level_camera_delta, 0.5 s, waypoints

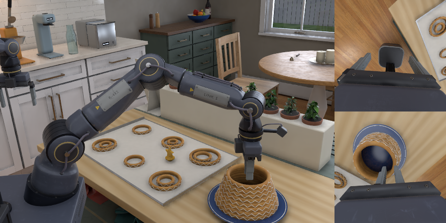R 225 577 903, 0 100 0, -6 0 -100, 22. L -610 453 1277, 0 100 0, 100 0 8, 110. Base. Camera 728, -2 37 93, 100 4 0

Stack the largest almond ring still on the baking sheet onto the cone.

R465513675500457500500 L500500500 B500500500
